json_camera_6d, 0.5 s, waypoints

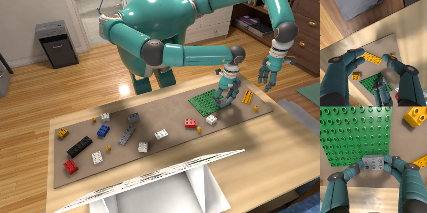R 290 -27 889, 5 70 72, 89 -36 29, 41, tips 0 -30 145, 12 29 146, -12 29 146. L 465 -99 865, 5 72 69, -10 69 -71, 40, tips 0 29 145, 12 -28 146, -12 -28 146. Base. Camera 1436, -5 -71 -70
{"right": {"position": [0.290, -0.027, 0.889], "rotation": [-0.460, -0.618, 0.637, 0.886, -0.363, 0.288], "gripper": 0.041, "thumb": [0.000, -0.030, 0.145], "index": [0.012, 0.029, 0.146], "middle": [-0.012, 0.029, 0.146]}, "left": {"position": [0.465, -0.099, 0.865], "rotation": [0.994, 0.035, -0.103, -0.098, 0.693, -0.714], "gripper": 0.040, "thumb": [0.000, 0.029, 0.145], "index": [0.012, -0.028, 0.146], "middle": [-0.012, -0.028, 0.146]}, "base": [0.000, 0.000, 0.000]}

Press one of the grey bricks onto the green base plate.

{"right": {"position": [0.291, -0.018, 0.898], "rotation": [-0.461, -0.618, 0.637, 0.886, -0.363, 0.288], "gripper": 0.026, "thumb": [0.000, -0.002, 0.134], "index": [0.012, 0.007, 0.139], "middle": [-0.012, 0.007, 0.139]}, "left": {"position": [0.466, -0.099, 0.866], "rotation": [0.994, 0.035, -0.103, -0.098, 0.693, -0.714], "gripper": 0.040, "thumb": [0.000, 0.029, 0.146], "index": [0.012, -0.028, 0.146], "middle": [-0.012, -0.028, 0.146]}, "base": [0.000, 0.000, 0.000]}
